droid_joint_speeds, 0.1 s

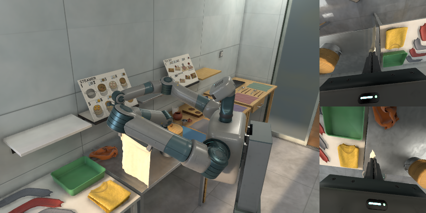R joints 107 19 -107 75 108 -84 -107, 706 -103 302, 0 0 -100, -35 -94 0, 2. L joints 117 16 -105 134 -102 70 -78, 466 -15 300, 39 -14 -91, 35 94 0, 2. Torso joints 762. Base. Camera -6 1148 1126, 31 -86 -40, -94 -34 1

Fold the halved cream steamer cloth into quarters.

[-0.02, 0.10, -0.02, 0.13, -0.04, 0.05, 0.03, 1.00, -0.07, -0.13, -0.02, -0.01, -0.10, 0.02, 0.13, 1.00, -0.001, 0.000, 0.000, 0.00]
